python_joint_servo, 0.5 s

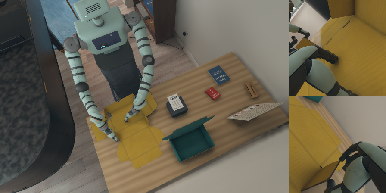R joints 55 21 -9 60 46 -65 15, 710 -199 61, 17 4 -98, 95 26 17, 30, tips 13 10 91, 13 68 92, 5 37 62. L joints 78 14 -69 40 117 -56 -35, 601 -49 14, 1 -2 -100, -24 97 -2, 81, tips 14 7 103, 17 -86 105, 4 -86 105. Torso joints 221. Base. Camera 1027 39 1250, -40 5 -92, 36 93 -11
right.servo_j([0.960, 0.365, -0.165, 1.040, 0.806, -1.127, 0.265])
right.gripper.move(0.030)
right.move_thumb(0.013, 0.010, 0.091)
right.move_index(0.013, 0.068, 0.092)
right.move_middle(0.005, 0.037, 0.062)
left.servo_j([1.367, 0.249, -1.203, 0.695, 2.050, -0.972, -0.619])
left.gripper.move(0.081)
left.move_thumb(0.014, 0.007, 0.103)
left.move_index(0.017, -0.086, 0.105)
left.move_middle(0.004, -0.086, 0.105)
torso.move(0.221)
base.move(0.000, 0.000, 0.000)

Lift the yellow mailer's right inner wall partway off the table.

right.servo_j([0.865, 0.501, -0.106, 1.119, 1.077, -1.193, 0.011])
right.move_index(0.013, 0.069, 0.092)
right.move_middle(0.005, 0.036, 0.061)
left.servo_j([1.363, 0.218, -1.202, 0.636, 2.057, -0.991, -0.647])
left.gripper.move(0.066)
left.move_thumb(0.010, 0.002, 0.104)
left.move_middle(0.003, -0.081, 0.107)
torso.move(0.220)
